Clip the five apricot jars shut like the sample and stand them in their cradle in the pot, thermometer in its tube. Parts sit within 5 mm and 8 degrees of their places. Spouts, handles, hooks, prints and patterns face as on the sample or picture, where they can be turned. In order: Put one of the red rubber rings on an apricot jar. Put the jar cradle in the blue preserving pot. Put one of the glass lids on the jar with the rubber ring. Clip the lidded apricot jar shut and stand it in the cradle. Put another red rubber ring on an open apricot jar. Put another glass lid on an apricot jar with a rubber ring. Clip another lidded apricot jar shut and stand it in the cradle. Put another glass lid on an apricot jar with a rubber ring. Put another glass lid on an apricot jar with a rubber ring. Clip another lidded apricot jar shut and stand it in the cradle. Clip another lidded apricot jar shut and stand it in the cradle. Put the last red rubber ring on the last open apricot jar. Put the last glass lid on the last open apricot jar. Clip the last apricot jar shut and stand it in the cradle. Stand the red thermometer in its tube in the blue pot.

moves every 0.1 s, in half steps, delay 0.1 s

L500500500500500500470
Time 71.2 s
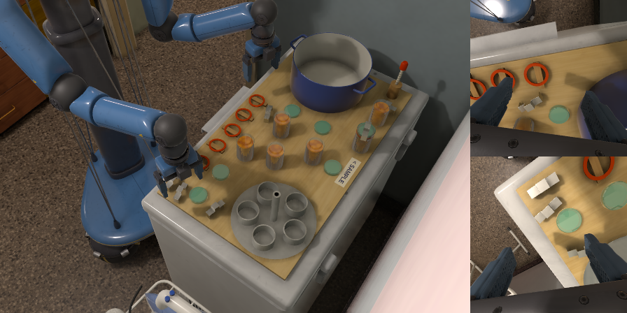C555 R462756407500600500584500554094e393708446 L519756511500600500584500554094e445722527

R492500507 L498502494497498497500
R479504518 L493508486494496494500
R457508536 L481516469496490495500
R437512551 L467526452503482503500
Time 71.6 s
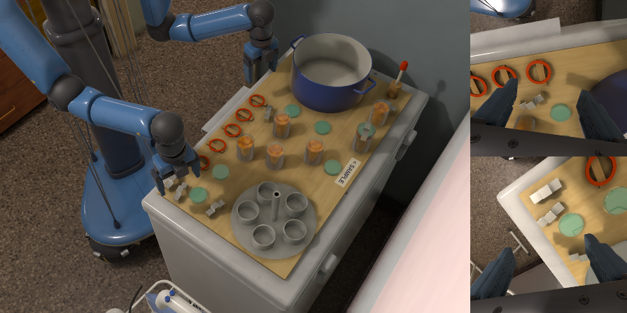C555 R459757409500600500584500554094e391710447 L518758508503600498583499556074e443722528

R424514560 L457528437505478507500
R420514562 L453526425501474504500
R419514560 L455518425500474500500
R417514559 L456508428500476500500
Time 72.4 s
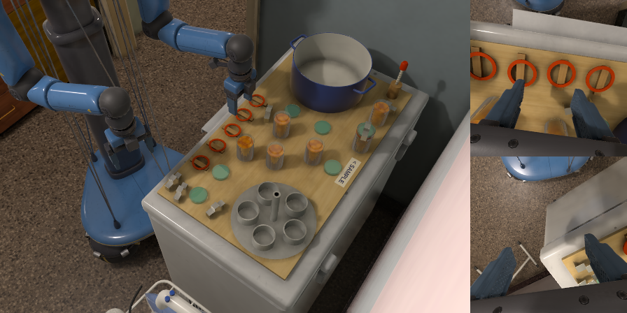C555 R423762434500600500584500554094e356722468 L502764482500600500562499578064e440722530

R406506539
R402504536
R401502532
R402500528
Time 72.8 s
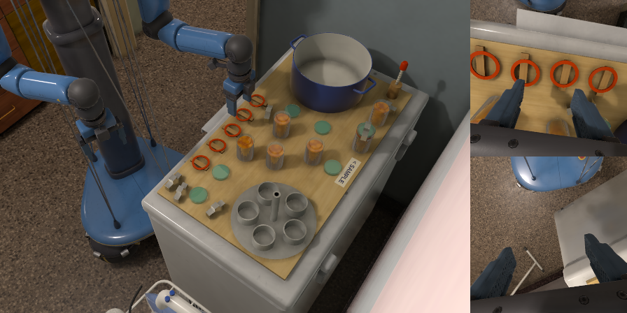C555 R402763443500600500584500554094e335720478 L501764482500600500562500579064e440722530

R400500522
R399500520
R402500517
R405500514
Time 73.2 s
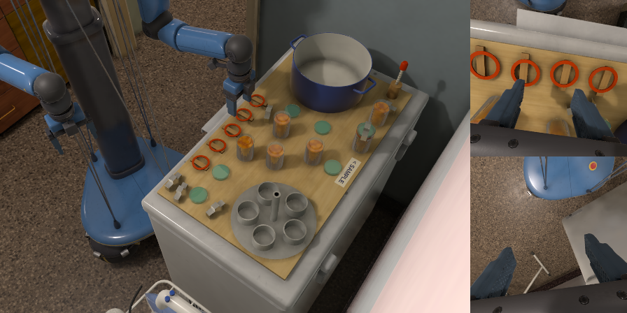C555 R380763448500600500584499554094e318712494 L501764482500600500562500579064e440722530

R422500512
R444500509
R467500503
R487500500
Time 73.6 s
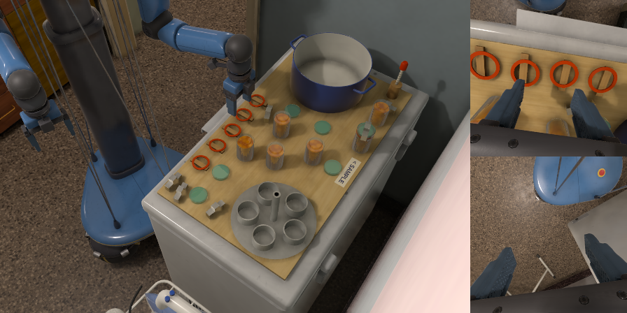C555 R365763450500600500584500554094e320703515 L501764482500600500562500579064e440722530

hold
hold
hold
B502496504
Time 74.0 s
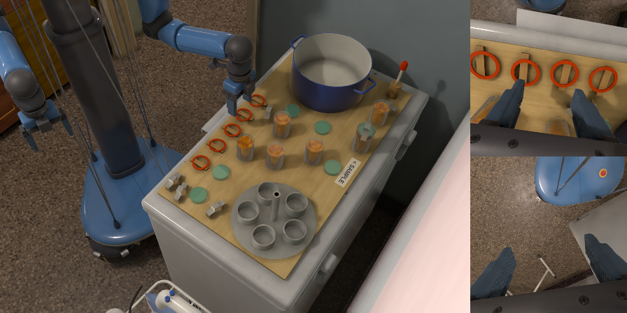C555 R364763450500600500584500554094e321702518 L502764482500600500562500579064e440722530

B508488516
B517476531
B525466545
B531458554
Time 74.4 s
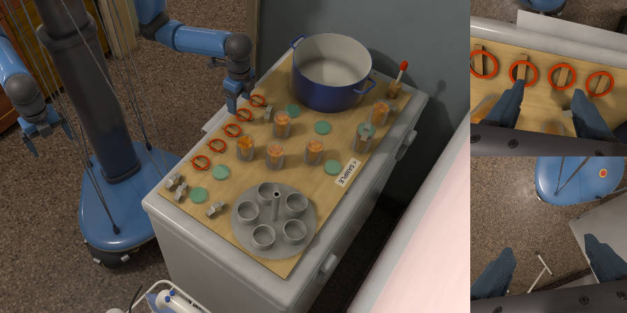C555 R366763442500600499581501559094e319702509 L501764483500600499556501583064e437722527

B535453560
B536452562
B534455560
B530461553
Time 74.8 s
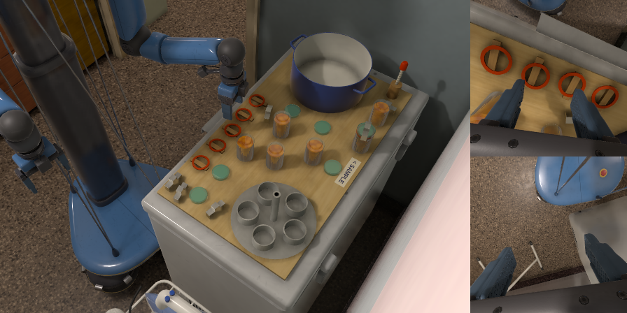C555 R371764413500600500568500573094e313703473 L496764478500600500540500592064e426722512

B523469543
B515479530
B507490515
hold
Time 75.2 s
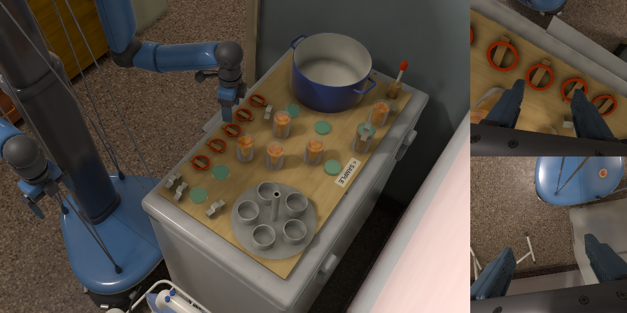C555 R378764397500600501559500580094e313703447 L495764477500600500529500596064e420722501

hold
hold
hold
hold
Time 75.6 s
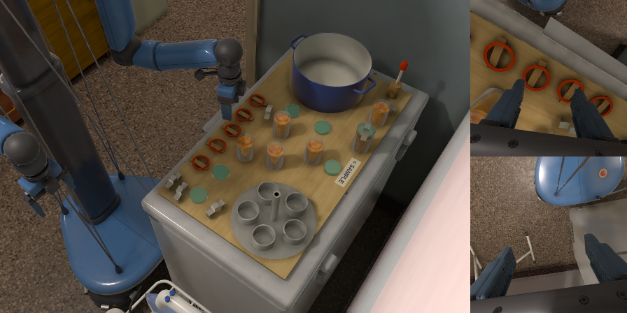C555 R378763400500600500559500580094e313703446 L495764479500600500529500596064e420722501

hold
hold
hold
hold
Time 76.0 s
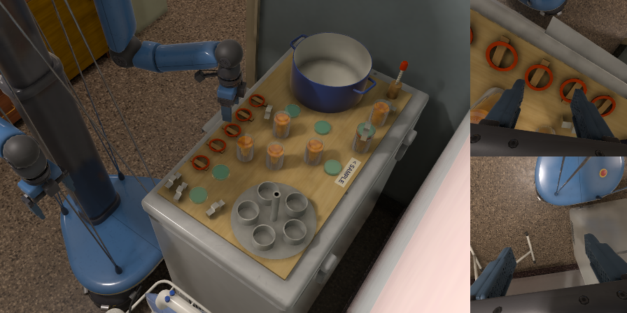C555 R378764398500600500559500580094e313703446 L495764477500600500529500596064e420722500

L500512500500502500500
L502524494500506500500
L502534486500514500500
L503538480500520500500
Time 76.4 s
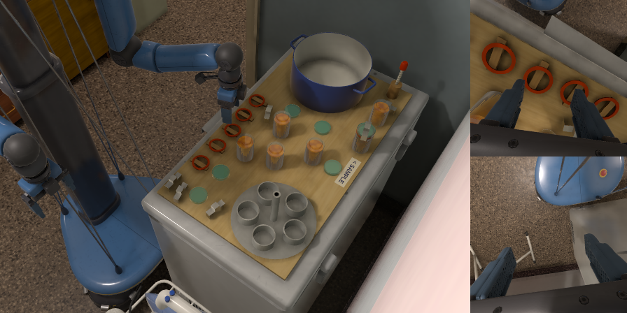C555 R378763399500600500559500580094e313703446 L495767477500600500532500595064e419722500

L503530480500518500500
L504516486500516500500
L502506494
L500500498
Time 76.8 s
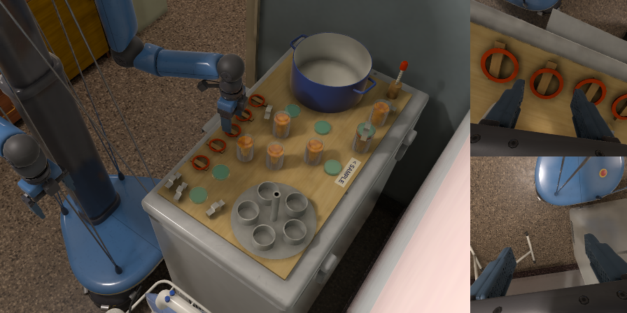C555 R378763399500600500559500580094e313703446 L496773473500600500545500590064e421722500

hold
hold
L500516498
L500532496
L500538498500502500500
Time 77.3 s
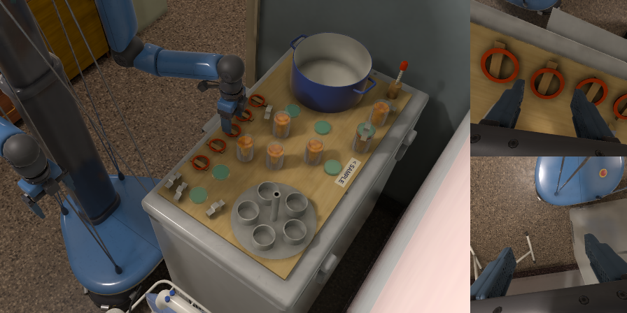C555 R378763399500600500559500580094e313703446 L496774473500600500545500589064e421722500

L500536500
L500528500
L500520500
L500510500
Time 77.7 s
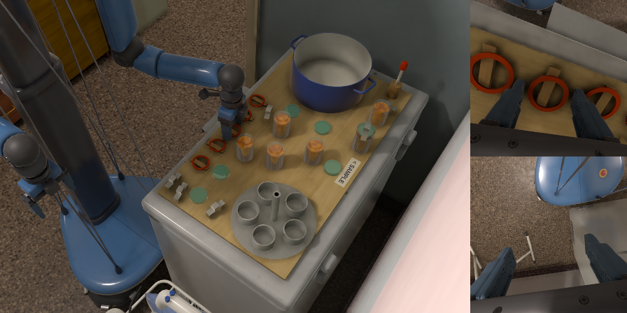C555 R378763399500600500559500580094e313703446 L496782473500600500545500589064e421722500

hold
hold
L500502500500500500477
hold
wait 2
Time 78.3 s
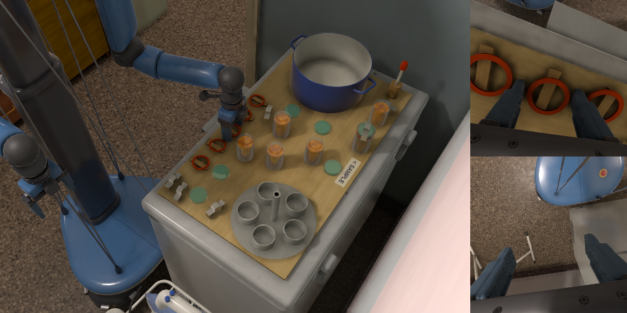C555 R378763399500600500559500580094e313703446 L496783473500600500545500589064e421722500

hold
hold
hold
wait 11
L502482500
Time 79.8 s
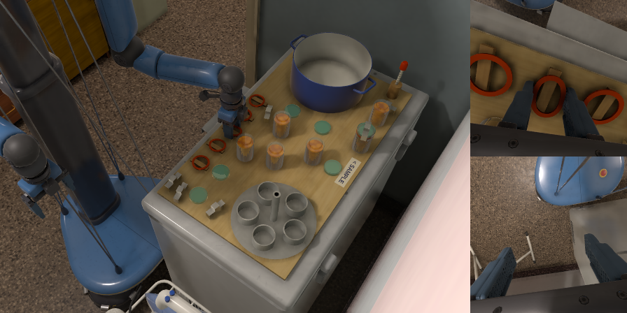C555 R378763399500600500559500580094e313703446 L496783473500600500545500589041e421722500

L506460498
L522434489
L539418481
L555416476
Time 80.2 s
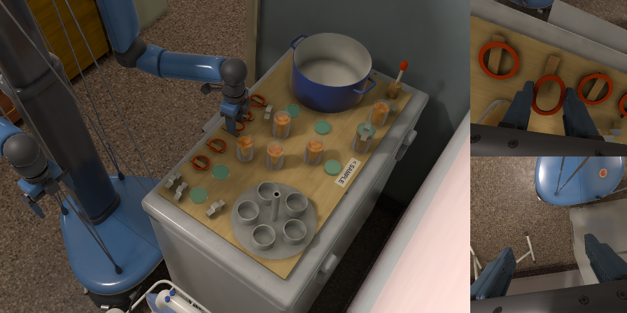C555 R378763399500600500559500580094e313703446 L499773471500600500545500589041e423722499

L567426470
L581450463
L591474457
L598488455
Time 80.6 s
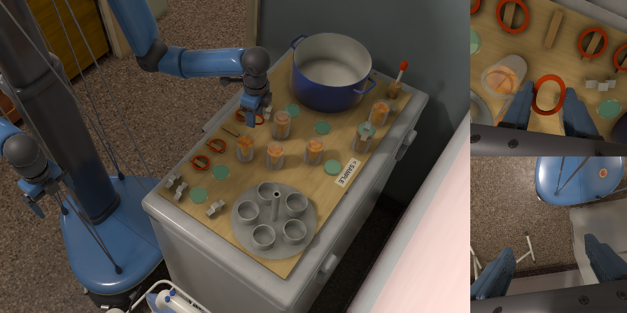C555 R378763399500600500559500580094e313703446 L515759464500600500545500589041e440720493

L600494455
L600496455
L598498453
L596500455
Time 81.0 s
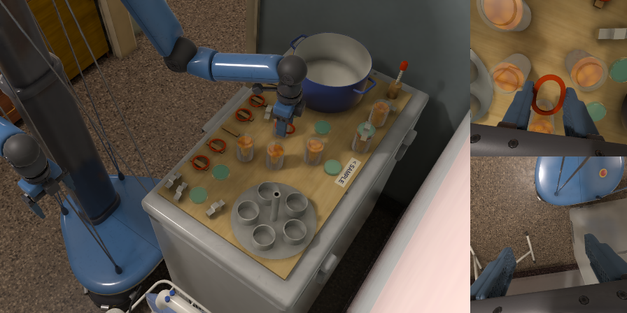C555 R378763399500600500559500580094e313702446 L537758454499600500545500589041e461712484

L589502459
L571504468
L547504478
L522504489
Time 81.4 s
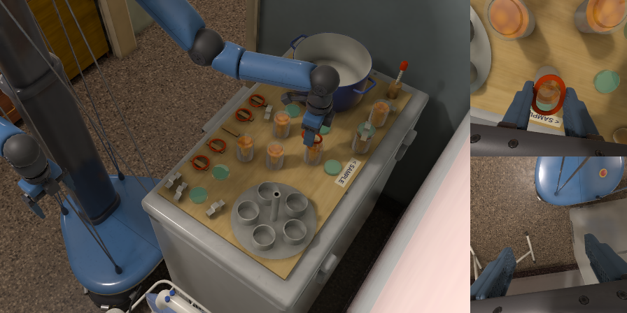C555 R378763398500600500559500580094e313702446 L554759446499600500545500589041e479699476

hold
hold
hold
hold
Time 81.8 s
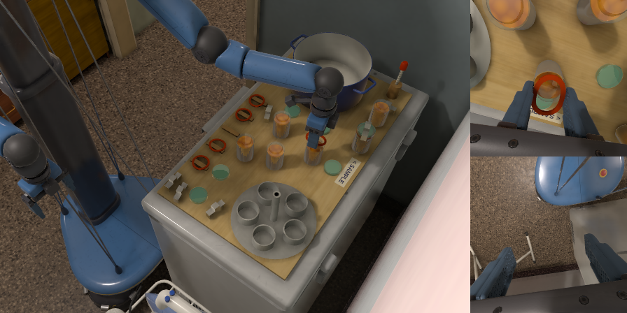C555 R378763399500600500559500580094e313703446 L556759445500600500545500589041e482696475

L502508500
L504514500
L502514500500498500500
L500512500
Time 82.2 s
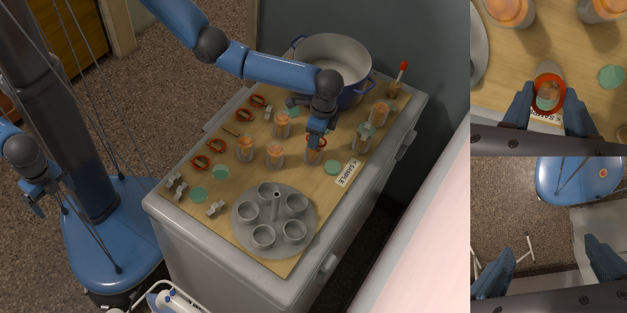C555 R378763399500600500559500580094e313703446 L556761445500600500545500589041e482696475

L500508500
hold
hold
hold
L500500500500500500523
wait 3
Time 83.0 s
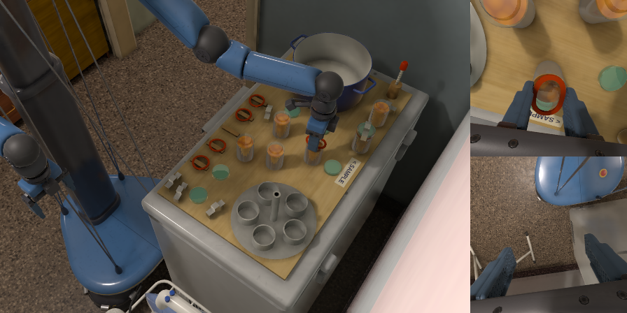C555 R378763399500600500559500580094e313703446 L556762445500600500545500589041e483695475

hold
hold
hold
hold
L496480496
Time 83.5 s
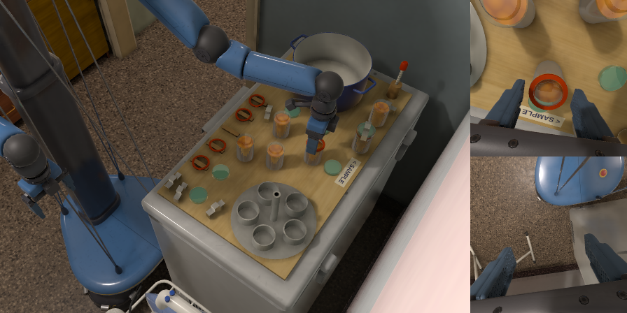C555 R378763399500600500559500580094e313703446 L556762445500600500545500589064e483695475

L490462488500502498500
L477456463496504494500
L462456439494506490500
L453460422494508488500
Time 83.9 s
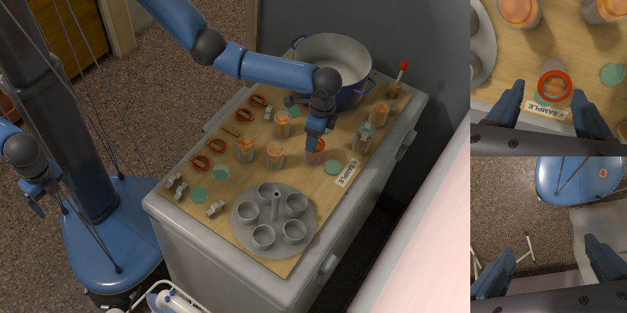C555 R378763399500600500559500580094e313703446 L554756441502600499546500589064e479698474

L449464414492508488500
L447466410492508488500
L447468410492508488500
L447472412492510488500
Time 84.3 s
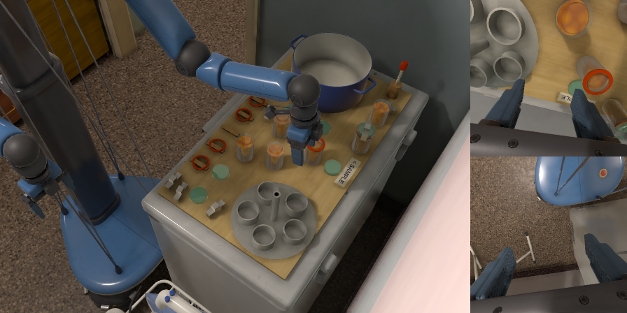C555 R378763398500600500559500580094e313703446 L543747423512599493551500586064e470703469

L447478410490510488500
L447490412490508488500
L451500418490508488500
L462508437492506492500
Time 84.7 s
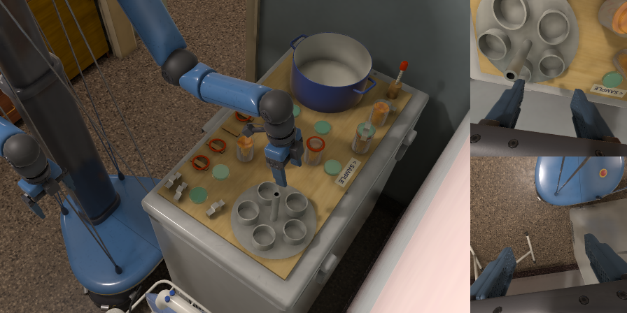C555 R378763399500600500559500580094e313703446 L531743403521597486557500582064e462705464

L475512459496504494500
L489510482
L496504496498502500500
hold
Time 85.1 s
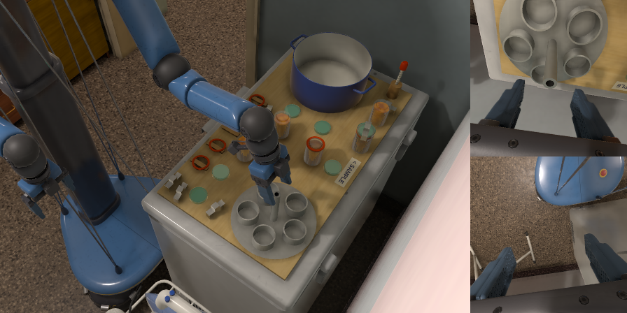C555 R378763398500600500559500580094e313703446 L525745393525595482560499580064e457706461

hold
L502512500500500500486
L502528498
L502542500
